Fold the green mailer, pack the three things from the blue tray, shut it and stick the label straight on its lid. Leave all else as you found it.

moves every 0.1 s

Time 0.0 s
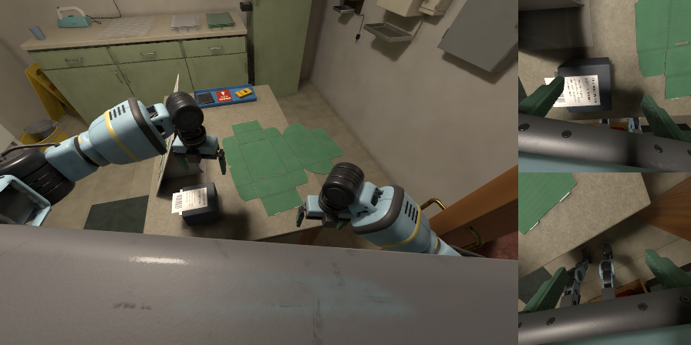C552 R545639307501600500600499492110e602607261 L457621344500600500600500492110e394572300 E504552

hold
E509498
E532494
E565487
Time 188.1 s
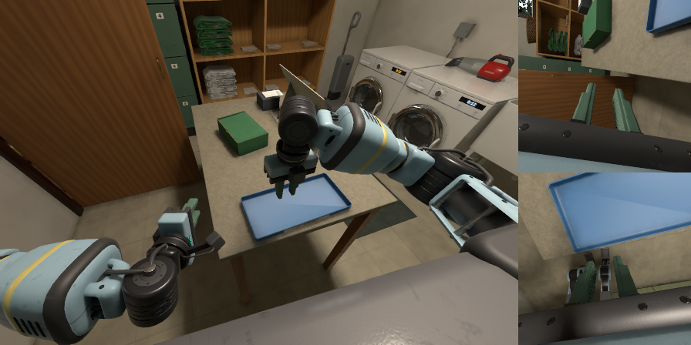C546 R518603327500600500595500532026e589571310 L459603317499538593501593462026e384569262 E486546

B490462523
B490461524
B490461524
B490460524
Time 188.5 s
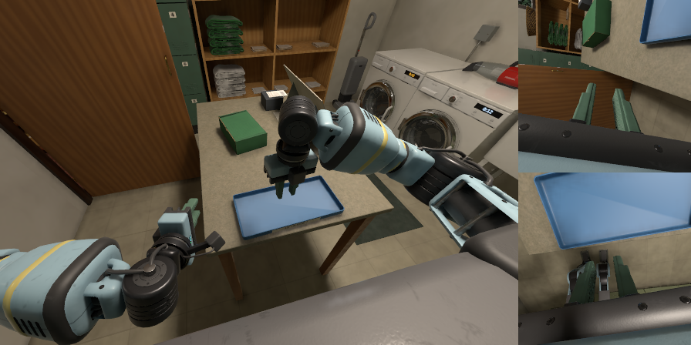C546 R518603327500600500595500532026e590571311 L459603317499538593501593462026e386569261 E486546

B490460524
B490460525
B490460525
B490459525
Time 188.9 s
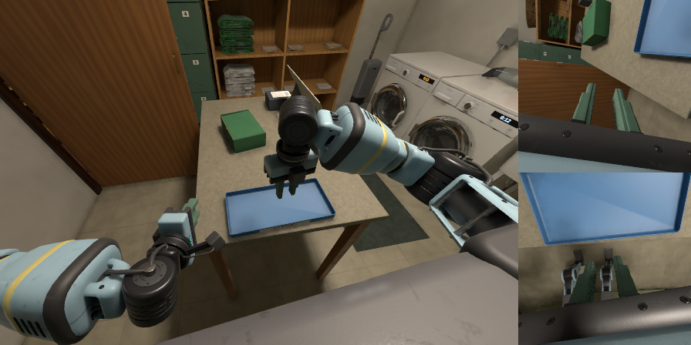C546 R518603327500600500595500532026e589571310 L459603317499538593501593462026e384569262 E486546

B490459525
B489458526
B489458525
B489458526
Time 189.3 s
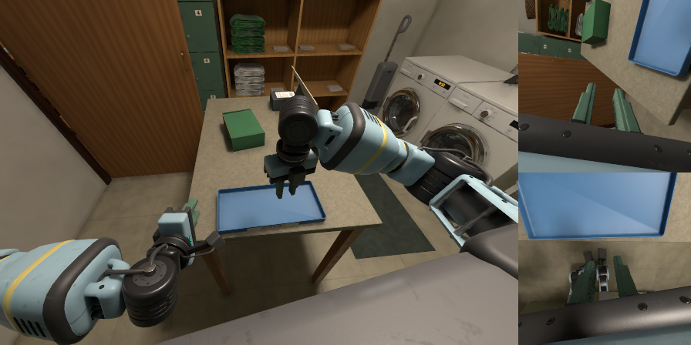C546 R518603327500600500595500532026e589571310 L459603317499538593501593462026e384569262 E486546

B490459525
B490458526
B490458525
B489458526
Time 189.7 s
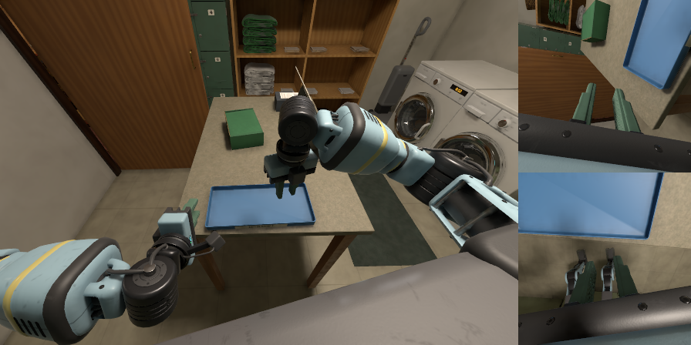C546 R518603327500600500595500532026e589571310 L459603317499538593501593462026e384569262 E486546

B489458526
B489458526
B490458525
B490459525
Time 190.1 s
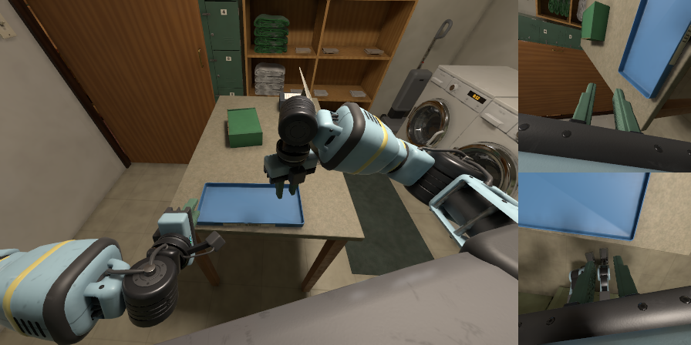C546 R518602327500600500595500532026e589571310 L459603317499538593501593462026e384569262 E486546

B490459525
B489459525
B489459525
B490459525
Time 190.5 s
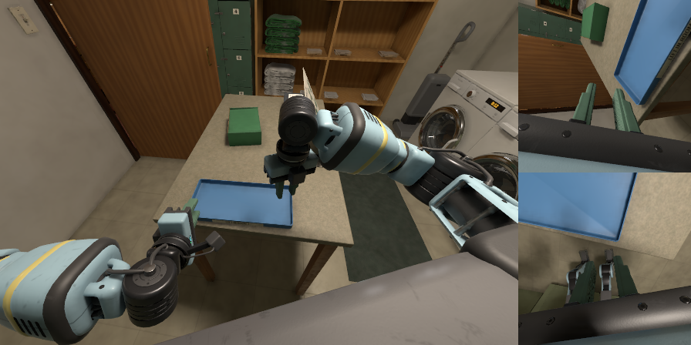C546 R518603327500600500595500532026e589571310 L459603317499538593501593462026e384569262 E486546

B490460525
L500500501 B490460525
B490460524
B490461524
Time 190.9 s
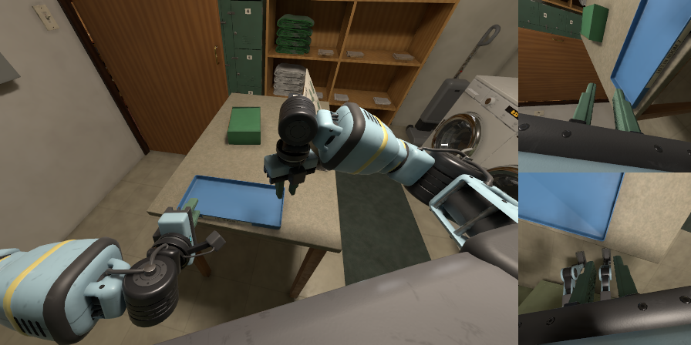C546 R518603327500600500595500532026e589571310 L460603317499538593501593462026e384569262 E486546

B490461524
B490462523
B490462523
B491462523
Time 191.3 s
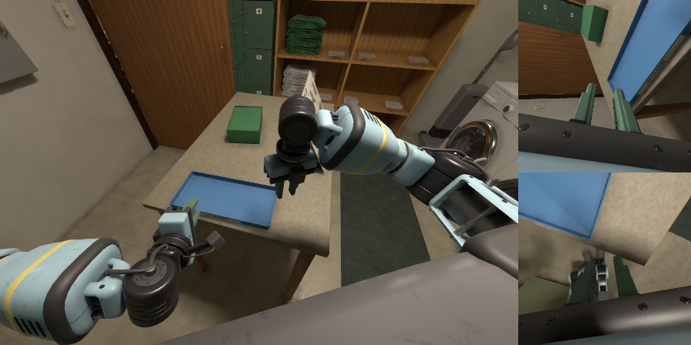C546 R518603327500600500595500532026e589571310 L460603317499538593501593462026e384569262 E486546

B491463523
B491464522
B491464522
B491464522
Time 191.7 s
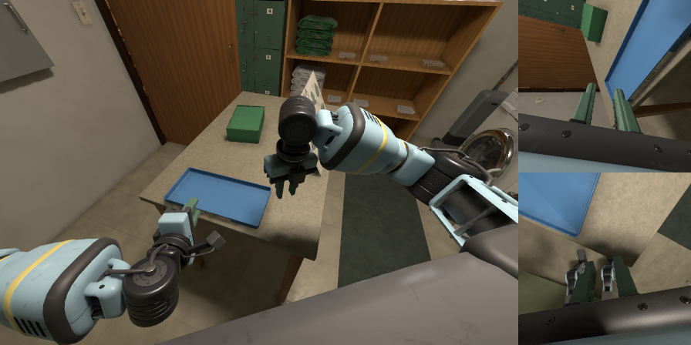C546 R518603327500600500595500532026e590571311 L460603317499538593501593462026e386569261 E486546

B491465521
B491467520
B491468520
B491468520
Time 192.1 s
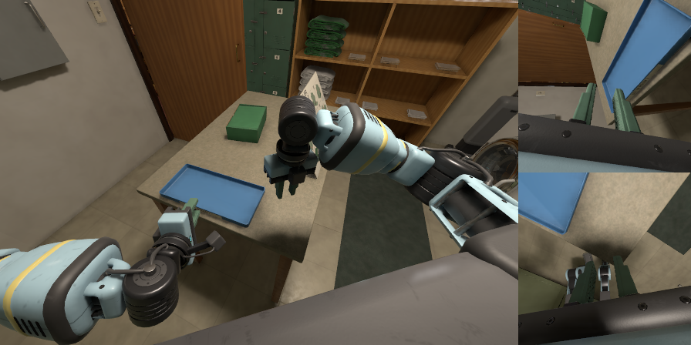C546 R518603327500600500595500532026e590571310 L459603317499538593501593462026e385569261 E486546

B492468520
B492469519
B492470518
B492470518
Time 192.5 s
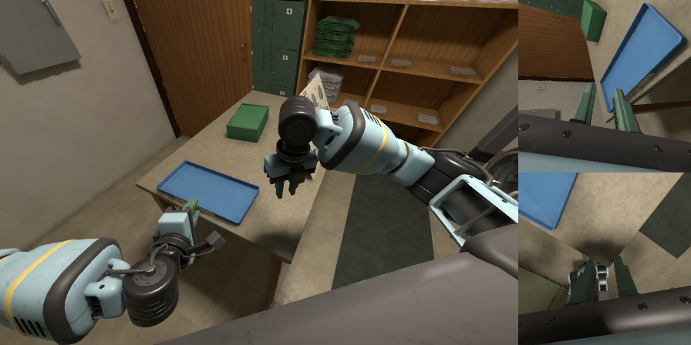C546 R518603327500600500595500532026e590571310 L460603317499538593501593462026e385569261 E486546

B493471518
B493472517
B493474516
B493475516
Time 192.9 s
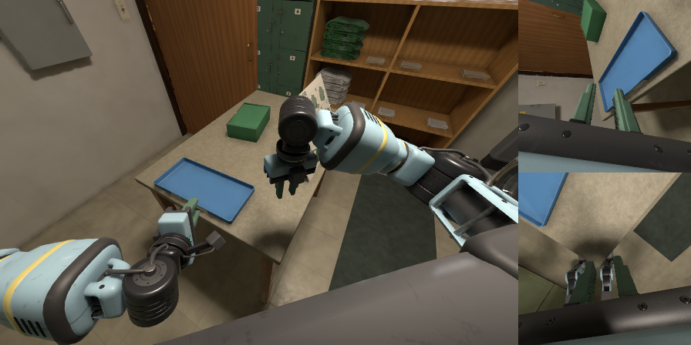C546 R518603327500600500595500532026e589571310 L459603317499538593501593462026e384569262 E486546

B494475515
B494476515
B494477514
B494478513
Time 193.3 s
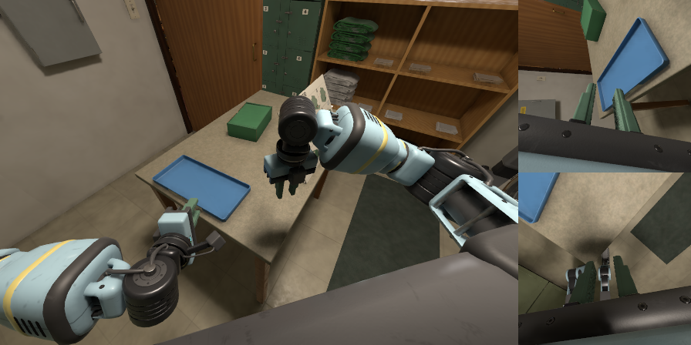C546 R518603327500600500595500532026e589571310 L459603317499538593501593462026e384569262 E486546

B494479513
B495480512
B495481512
B495482511
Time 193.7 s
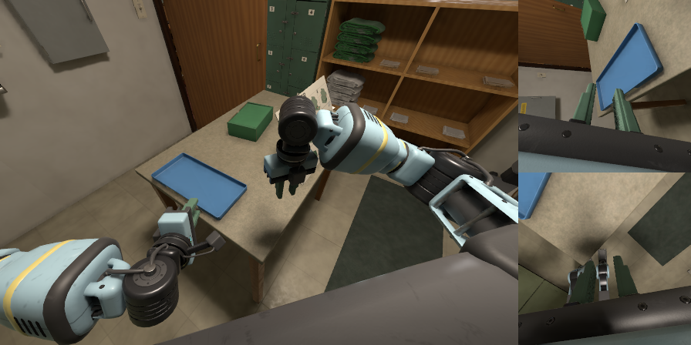C546 R518603327500600500595500532026e589571310 L460603317499538593501593462026e384569262 E486546

B495483510
B496484509
B496486509
B497487509
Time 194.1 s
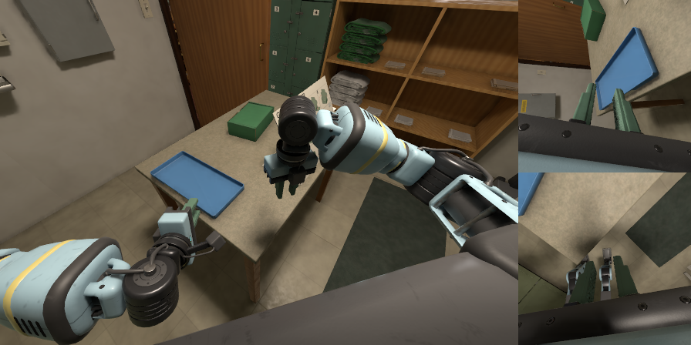C546 R518603327500600500595500532026e589571310 L459603317499538593501593462026e384569262 E486546

B497487508
B497489507
B497490506
B497491505
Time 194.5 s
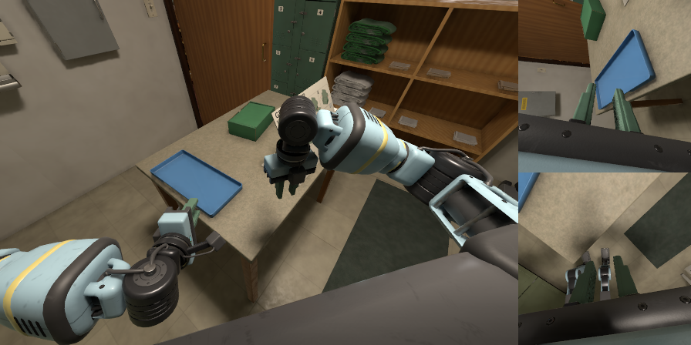C546 R518603327500600500595500532026e589571310 L459603317499538593501593462026e384569262 E486546

B498492505
B498493504
B498494503
B499496503
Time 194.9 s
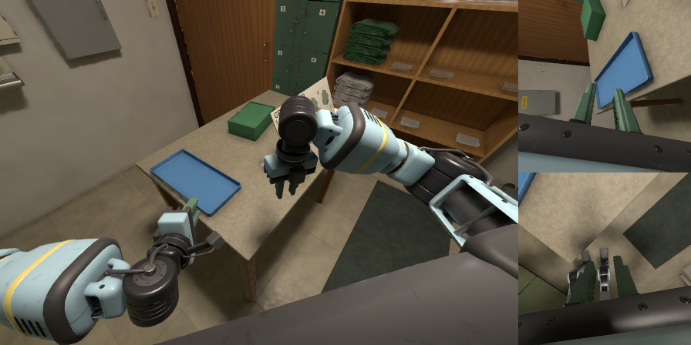C546 R518603327500600500595500532026e589571310 L460603317499538593501593462026e384569262 E486546

B500497502
B500498501
hold
hold
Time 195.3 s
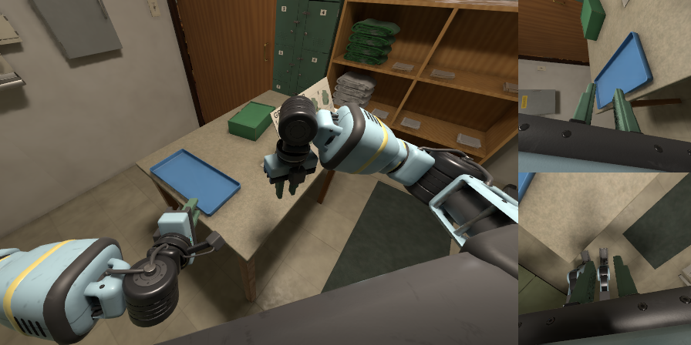C546 R518603327500600500595500532026e589571310 L460603317499538593501593462026e384569262 E486546

B500499501
B500497501
B500496502
B500495502
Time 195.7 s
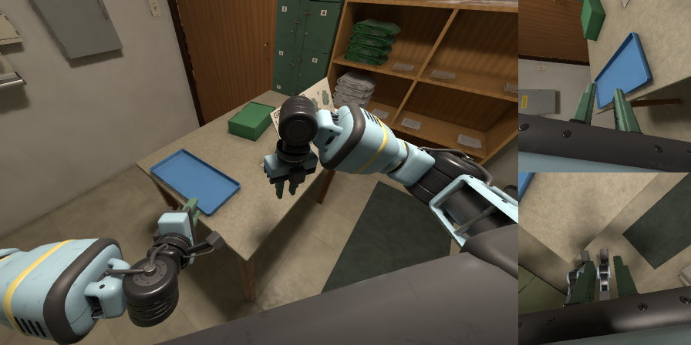C546 R518603327500600500595500532026e589571310 L460603317499538593501593462026e384569262 E486546

B500495502
B501494502
B501492503
B501491504
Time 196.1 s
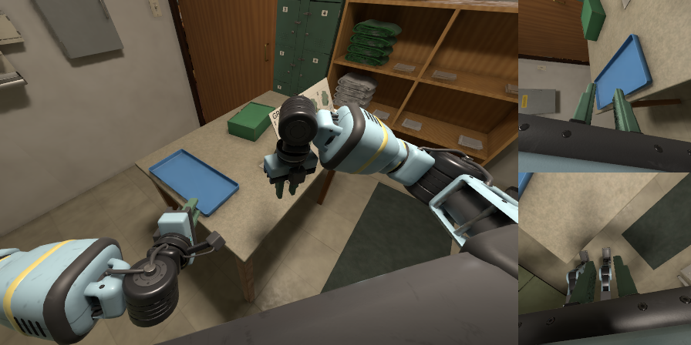C546 R518602327500600500595500532026e589571310 L460603317499538593501593462026e384569262 E486546

B501490504
B501490504
B501489505
B501487506
